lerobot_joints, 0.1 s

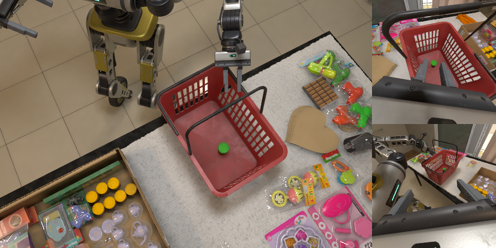R joints 67 30 -13 127 -66 89 -3, 280 -54 506, -4 89 -45, 99 10 11, 110. L joints 78 147 -80 136 -95 34 11, 252 530 326, 74 27 -61, 28 -96 -9, 30. Torso joints 432. Camera 731 509 1241, -33 -9 -94, -28 96 0
{"right_j1.pos": 67.1, "right_j2.pos": 29.8, "right_j3.pos": -13.1, "right_j4.pos": 127.0, "right_j5.pos": -66.5, "right_j6.pos": 89.0, "right_j7.pos": -2.8, "right_grip.pos": 100, "left_j1.pos": 77.9, "left_j2.pos": 146.6, "left_j3.pos": -80.3, "left_j4.pos": 135.8, "left_j5.pos": -95.0, "left_j6.pos": 33.9, "left_j7.pos": 11.3, "left_grip.pos": 27, "t1.pos": 431.8}

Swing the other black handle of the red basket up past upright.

{"right_j1.pos": 67.5, "right_j2.pos": 29.7, "right_j3.pos": -13.2, "right_j4.pos": 126.7, "right_j5.pos": -66.4, "right_j6.pos": 89.1, "right_j7.pos": -2.7, "right_grip.pos": 100, "left_j1.pos": 78.7, "left_j2.pos": 146.4, "left_j3.pos": -79.0, "left_j4.pos": 135.5, "left_j5.pos": -82.2, "left_j6.pos": 37.8, "left_j7.pos": -4.9, "left_grip.pos": 27, "t1.pos": 430.0}
